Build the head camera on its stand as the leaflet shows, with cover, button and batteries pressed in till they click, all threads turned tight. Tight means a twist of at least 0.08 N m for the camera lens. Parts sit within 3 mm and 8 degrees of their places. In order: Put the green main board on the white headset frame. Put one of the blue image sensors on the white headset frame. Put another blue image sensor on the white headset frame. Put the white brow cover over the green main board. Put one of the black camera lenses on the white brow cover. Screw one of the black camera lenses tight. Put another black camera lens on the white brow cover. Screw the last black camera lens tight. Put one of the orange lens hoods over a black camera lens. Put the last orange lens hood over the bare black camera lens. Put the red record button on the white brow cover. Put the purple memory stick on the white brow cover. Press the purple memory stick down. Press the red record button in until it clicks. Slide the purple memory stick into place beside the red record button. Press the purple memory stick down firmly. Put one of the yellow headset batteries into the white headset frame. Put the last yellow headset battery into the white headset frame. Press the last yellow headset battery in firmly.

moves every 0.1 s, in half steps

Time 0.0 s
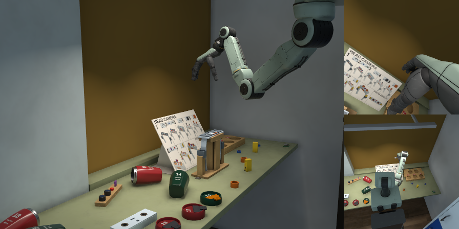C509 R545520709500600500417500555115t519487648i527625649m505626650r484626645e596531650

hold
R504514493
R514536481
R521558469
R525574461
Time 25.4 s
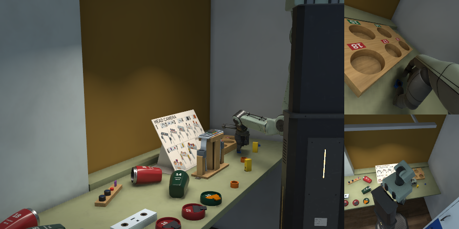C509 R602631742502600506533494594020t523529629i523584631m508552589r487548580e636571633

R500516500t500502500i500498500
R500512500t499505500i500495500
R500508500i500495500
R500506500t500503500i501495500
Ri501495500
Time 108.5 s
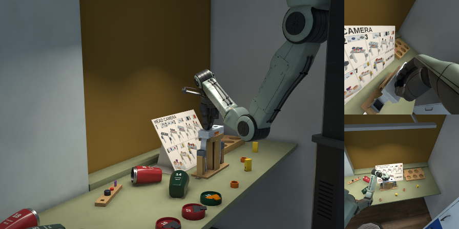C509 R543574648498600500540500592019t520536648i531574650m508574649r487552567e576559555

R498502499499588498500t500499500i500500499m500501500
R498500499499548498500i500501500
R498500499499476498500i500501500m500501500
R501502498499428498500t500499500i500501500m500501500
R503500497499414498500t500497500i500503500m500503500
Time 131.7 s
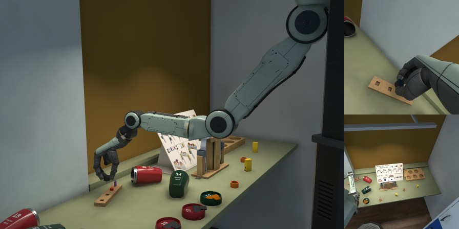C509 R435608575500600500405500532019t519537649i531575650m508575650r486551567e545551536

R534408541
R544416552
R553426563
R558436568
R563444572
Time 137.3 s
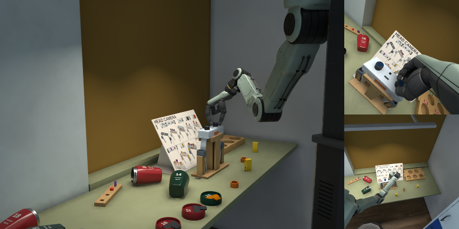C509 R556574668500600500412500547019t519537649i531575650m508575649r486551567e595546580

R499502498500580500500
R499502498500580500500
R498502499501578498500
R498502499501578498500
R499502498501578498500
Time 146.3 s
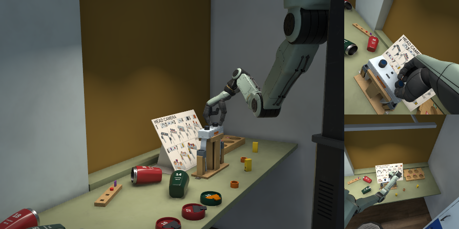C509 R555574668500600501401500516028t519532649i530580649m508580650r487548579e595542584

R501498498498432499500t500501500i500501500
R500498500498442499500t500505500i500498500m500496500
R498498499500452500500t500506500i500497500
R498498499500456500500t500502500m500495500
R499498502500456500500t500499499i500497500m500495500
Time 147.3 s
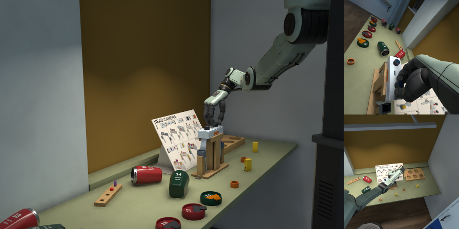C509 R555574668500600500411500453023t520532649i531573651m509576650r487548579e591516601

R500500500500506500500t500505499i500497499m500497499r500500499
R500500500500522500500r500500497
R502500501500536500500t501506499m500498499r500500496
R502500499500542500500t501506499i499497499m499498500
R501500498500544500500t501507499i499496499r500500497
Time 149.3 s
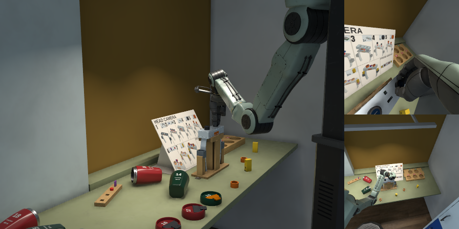C509 R555574668499600500532500595019t519535648i531573650m508574649r486551568e582555565

R496502499499578498500
R499504498499580498500
R497504497499580498500t502507499r500501500
R497502497498578499500t501503500i500498500m500498500
R497502497496574499500t500499500i499500500m500501500r500499500
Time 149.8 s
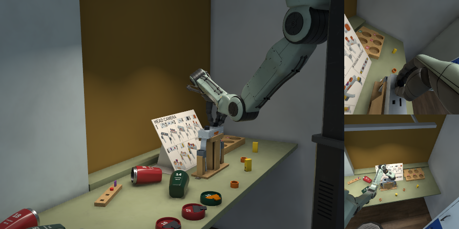C509 R555574668499600501588500548020t519535649i531574651m508574650r486552568e570544574

R497502497496554499500i500500499r500499500
R499502498497500497500t500499500i500500499
R499502498498450499500t500499500i500501500m500501500
R501500498500426500500t500497500i500502500m500503500
R501500498500420500500i499503500m500504500
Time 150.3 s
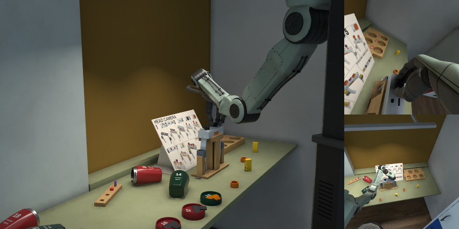C509 R555574667500600500573500568026t519532649i531578650m508577649r487551568e571545573

R500502500498418499500t500499500
R499502502500420500500m500501500
R502500501500422500500r500500501
R502498499500422500500i500502500r500499506
R502498501499422502500m500501500r500499506
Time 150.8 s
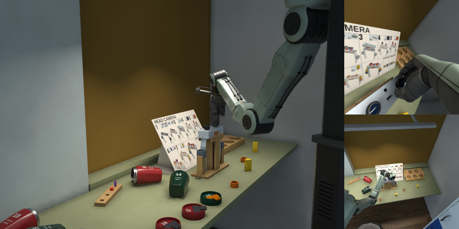C509 R555574667501600500507500600028t519532649i530580650m508579649r487550571e583555565

R502500501499422502500r500499507
R501500502499422502500r500499506
R501502502499424502500r500499505
R501500502499424502500
R502500501499422502500
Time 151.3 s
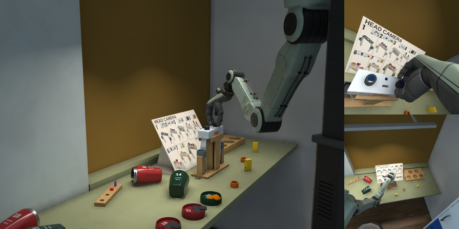C509 R555574668501600500438500579029t519532649i530581650m508580650r487548579e591554569

R502500501499422502500
R501500502499422502500
R501498502498420501500
R500498500498422501500
R500498500498428501500
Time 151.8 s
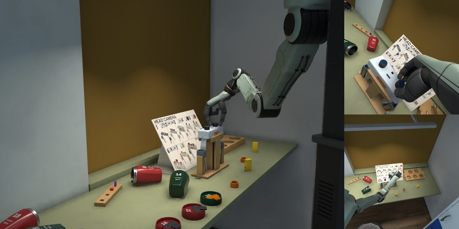C509 R555575668500600500401500516029t519532649i530581650m508580650r487548579e595542584

R500498500498432499500t500501500i500499500
R500498500500440500500t500504500i500495500m500496500
R500498500499450502500t500505500
R500498500500456500500t500502500i500494500m500496500
R498498501500458500500t500499500i500494500m500496500
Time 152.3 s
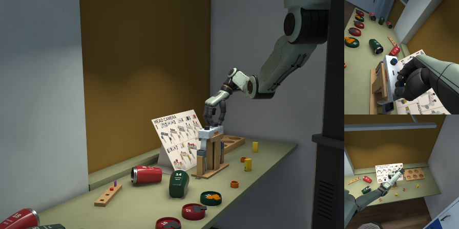C509 R555574668500600500406500466022t520534649i530575650m508576650r487548579e593525597

R498500501500462500500i500494500m500496501
Ri500500499m500496500
R500500500501494498500i500501499m500495500
Rt499503499i500498499m500499499
Rt500507499i500495500m500498499
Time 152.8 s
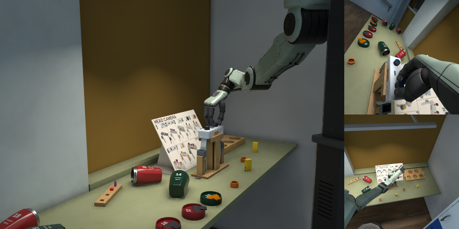C509 R555574668500600500412500453021t520533649i531573650m508572650r487548579e591516601

R500500500500506500500t500508498r500500497
R500500500500524500500t500508498i499496499m500497498r500500496
R500500500500538500500t500509498m500496498
R502500499500542500500i499496498r500500497
R502500501500544500500t501510498i499495499m500495499r500500497
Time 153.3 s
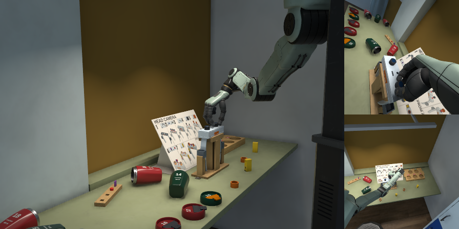C509 R555574668501600500402501480019t519534649i531571650m508572650r487548574e593527595

R500500500500550500500t502511497m500495498r500500497
R500500500500560500500r500501497
R501500498500566500500i499494498r500501497
R501500498502572501500r500501497
R499500498502576501500r500501497
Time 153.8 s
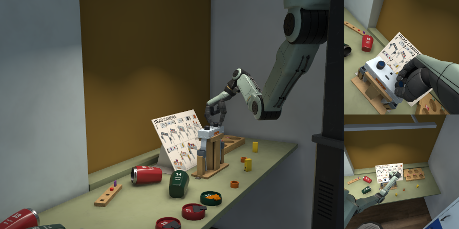C509 R555574668500600500408500540019t519534649i531571650m508572650r487550569e595544582

R499500498500578500500
R501500498500578500500r500502499
R501500498501578498500
R501502498501578498500
R499502498501576498500
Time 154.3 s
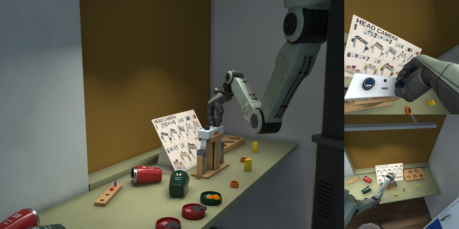C509 R555574668499600500460499592019t519534648i531571650m508572650r487552568e591555568

R499502498499574498500
R499502498499574498500
R499502498499576498500
R499502498499576498500
R497502497499576498500
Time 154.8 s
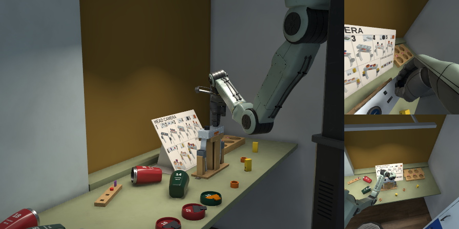C509 R555574668499600500530500595019t519534648i531571650m508573650r487552568e582555565

R497502497499578498500t503510498m499494498
R497502497499580498500
R497502497499580498500t502509498i499494498m500495498
R497502497497578497500t500504499i500497499m500498499
R497502497496574499500t499500500i499500500m500501500
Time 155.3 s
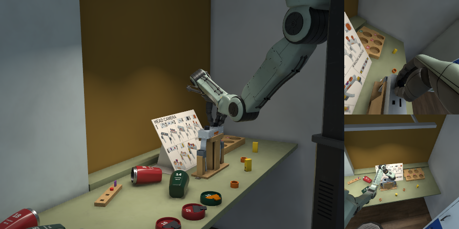C509 R555575668499600501587500549019t520534648i531572650m508573650r487552568e570544574

R497502497496558499500t499499500i500501500
R497502497496506499500t500499500m500501500
R497502497498454499500t500499500i500501500
R499500498500428500500t500497500i499501500m500502500
R501500498500420500500t500496500i499503500m500504500
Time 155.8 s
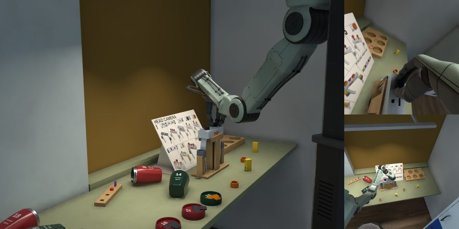C509 R555575667500600500574500567026t519532649i531577651m508576650r487552568e571545573

R500502500500418500500t500498500i499502499m501504500
R500502500500420500500i500501499
R500500500500422500500t500502500m500500499
R502498501500422500500m500499500
R502500501499424502500i500501500m500501500r500499503
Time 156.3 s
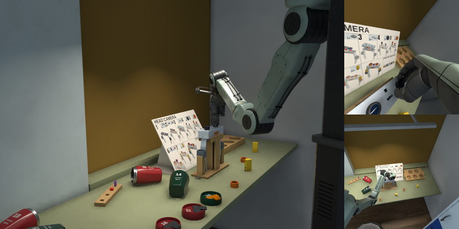C509 R555575667501600500508500600028t520532649i531578650m509579650r487552568e582555565

R502500501499426502500r500498504
R501500502499426502500i500501500
R502502501499424502500i500502500r500499505
R502500501499424502500r500499506
R501500502499424502500i500501500r500499506
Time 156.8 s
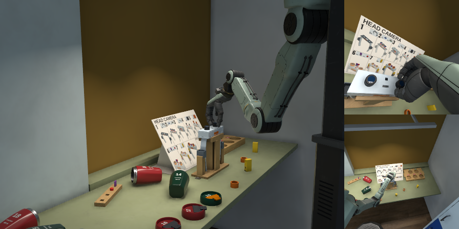C509 R555575667501600500441500581029t520532649i531581650m509580650r487549576e591554568

R501500502499422502500m499500500
R502500501498422501500r500500502
R502500501498420501500
R499500502498422501500r500500501
R499498502498426501500
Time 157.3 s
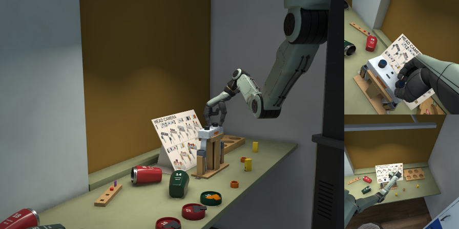C509 R555575668500600500402500519029t520532649i531581650m508580650r487549579e595543583

R500498500498430499500
R501498498500438500500t500503500i500496500m500496500
R500498500500450500500t500505500i500495500m500495500
R500498500500456500500i500495500m500495500
R498498499500458500500t500499500i500494500m500495500
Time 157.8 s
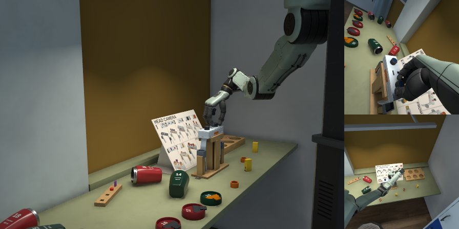C509 R555575668500600500406500467022t520534649i531575650m508575650r487549580e593525596

R498498501500460500500i500494500m500499500
R500498500498476499500i500494500
Rt500505499i500499499m500498499
R502500501500500500500t500510498i499498499m500496499r500500497
Rt500509498i499499499m500497499r500500496
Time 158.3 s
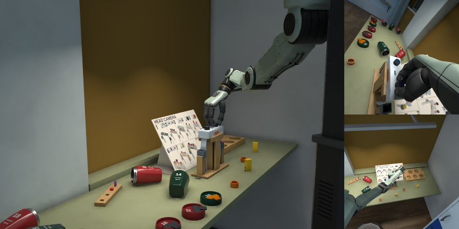C509 R555575668500600500411500454020t520534649i531573650m508573650r487549579e591515602

Ri499497499m500497499
R498500499500502500500r500500497
R498500499501518498500r500500497
R500500500500534500500r500500497
R501500498500542500500t501508498r500501497
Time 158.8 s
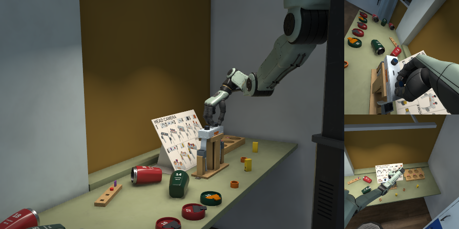C509 R555575668500600500405500470020t520534648i531573650m508573650r487549573e593522598

R501500498500544500500t501509498i499496498m500496498r500501497
R500500500500550500500t502510498i499495498m500495498r500501497
R500500500500558500500t502511498r500501497
R500500500502564501500
R501500498502570501500r500501498
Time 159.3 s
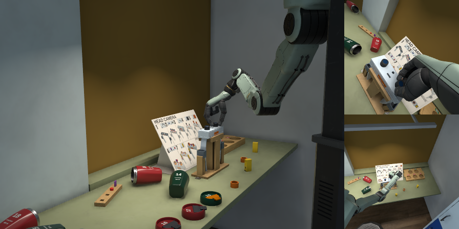C509 R555575668500600500403500523019t520535649i530573650m508573650r487551568e595540586

R501500498500576500500
R499500498500580500500
R498500499500580500500
R499500498500578500500
R501500498501576498500
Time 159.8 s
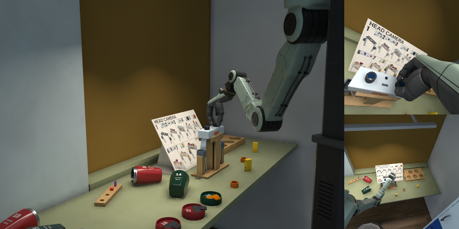C509 R555575668499600500445500583019t520535649i530573650m508573650r487551567e593553570

R499502498501574498500
R498502499501574498500
R498502499501574498500
R499502498499574498500
R499502498498576499500
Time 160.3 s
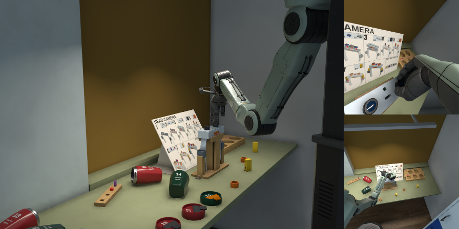C509 R555575668499600500513500599019t520535649i530573650m508573650r487551567e585556564

R498502499499578498500
R496502499499578498500
R496502499499578498500
R497502497499580498500t501509498r500501500
R499502498499580498500t501504499i500497499m500497499
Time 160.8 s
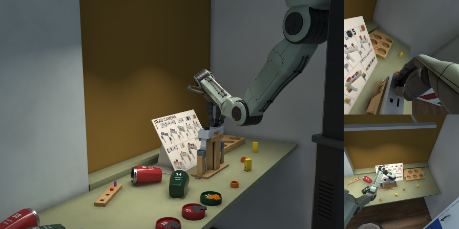C509 R555575668499600501577500564019t520536649i531574650m508573650r487552567e573548571

R498502499498576499500t500499500i500499500m500499500r500499500
R496502499496566499500i500501500m500501500r500499500
R497500497497516497500
R499500498498460499500t500499500i500501500m500501500
R501500498500432500500t500498500i500501500m500501500
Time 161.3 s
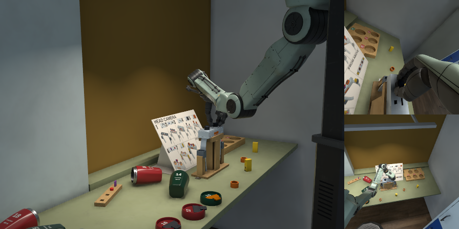C509 R555575668500600500585500552023t520534649i531576650m508575650r487551567e569541576

R501500498500422500500t500496500i499504500m500504500
R500502500500418500500t500498500m500504499
R502502501500420500500i499502499
R502500501500422500500i500501500m500502500r500499504
R502500501500422500500r500498505
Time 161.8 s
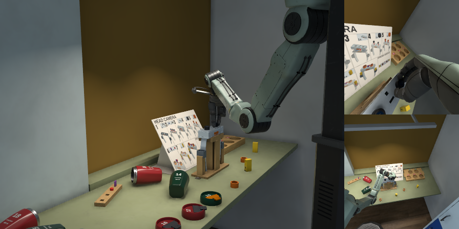C509 R555575667501600500526500597030t520531649i530580650m508580650r487550570e580554566

R502500501499424502500r500499506
R502500501499424502500t499501500r500499507
R502500501499424502500r500499506
R502502501499426502500r500499504
R501500502499426502500r500500502
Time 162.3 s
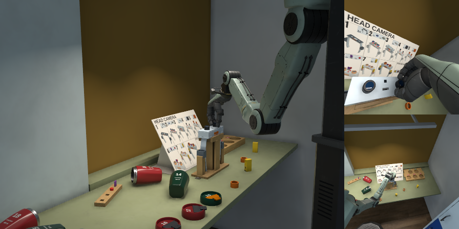C509 R555575668501600500456500590029t519532649i530580650m508580650r487548578e590556566

R499500502499424502500
R500500500498422501500r500500501
R502500501498420501500
R501500502498420501500
R500500500498422501500
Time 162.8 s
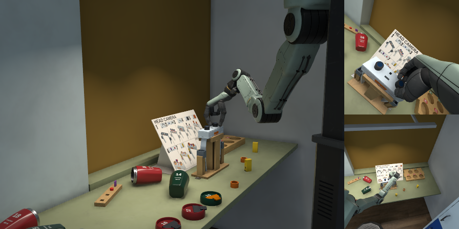C509 R555575668501600501407500536029t519532649i530580650m508580650r487548579e595546579

R500500500498426501500
R500500500498430501500i501500500
R500498500500436500500t500503500i501496500m500497500
R500498500500446500500t500505500i500494500m500495500
R500498500500454500500t500505500i500494500m500495500
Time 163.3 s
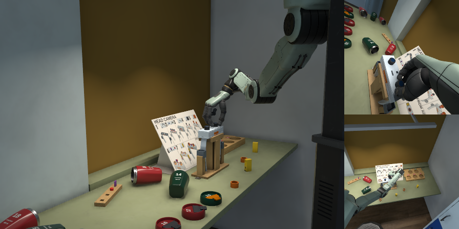C509 R555575668500600500403500476022t520535649i531576650m508577650r487548580e594529594

R500498500500458500500t500499500i500494500m500495500
R498500501500460500500t500499500i500498500m500495500
R498500499500472500500t500505499i499498499m500499499
Rt500511498i499497499m500500499r500501497
Rt499513497i499496499m500499499r500500496
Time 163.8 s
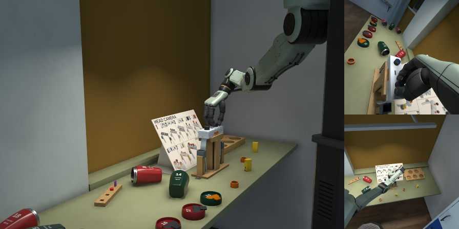C509 R555575668500600500412500453020t520535649i531574650m508575650r487549578e592516601

hold
Rt500511497i499495498m500497499r500500497
R498500501500514500500r500500497
R498500501500532500500r500500497
R500500500500542500500m500496498r500501497
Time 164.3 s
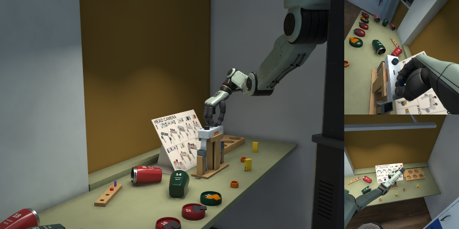C509 R555575668500600500407500464019t519536649i531574650m508575650r487548573e593521599

R501500498500544500500r500501497
R500500500500546500500
R500500500500554500500t502511497r500501497
R500500500500562500500
R498500499500568500500
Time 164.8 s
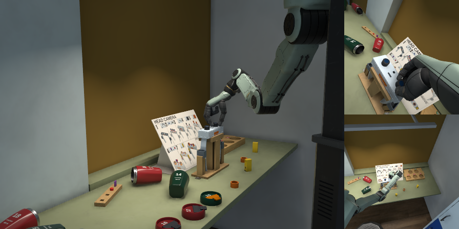C509 R555575668500600500402500519019t519536649i531574650m508575649r487550568e595539587

R498500499502574501500r500502499
R499500498502580501500
R499500498500580500500
R500500500500578500500
R500500500501578498500
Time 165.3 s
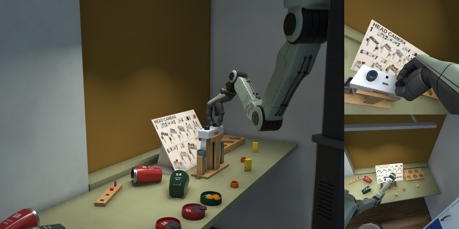C509 R555575668499600500441500581019t519536649i531574650m508575649r487552567e593553571

R501500498501576498500
R499500498501574498500
R498500499501574498500
R498502499501576498500
R498502499499576498500
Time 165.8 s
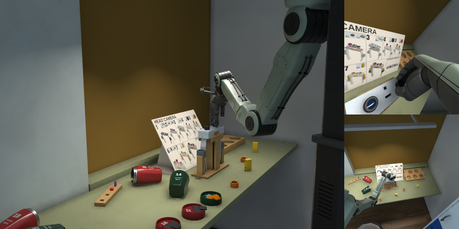C509 R555575667499600500502500600019t519537648i531574650m508575649r487552567e585556564

R498502499499576498500t503510498
R498502499499578498500
R499502498499580498500
R499502498499580498500
R498502499499580498500t502506499i500496499m500497499
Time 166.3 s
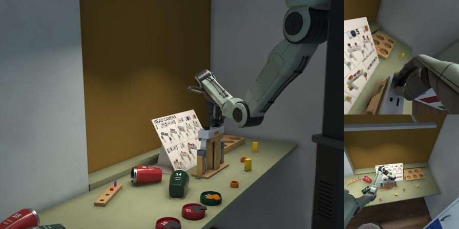C509 R555575667499600501574500567019t519537649i531574650m508576650r487552567e574549570

R498502499497576497500t500501500i500499500m500499500
R499502498497572497500t500499500i499500500m500501500
R499502498499534498500t500499500i499501500
R499502498498474499500t500499500
R501502496498436499500t500498500i500501500m500501500
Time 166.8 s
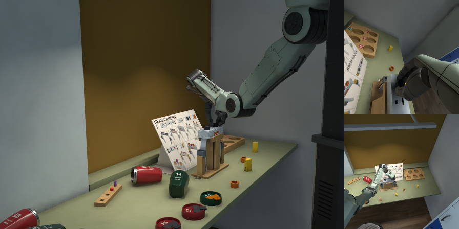C509 R555575668500600500587500549022t519535649i530576651m508577650r487552567e568540577

R501502496498422499500t500495500i500504500m500504500
R501502498500418500500
R500502500500418500500t500498500i500502499m500501500
R502500501500418500500
R502500501500418500500
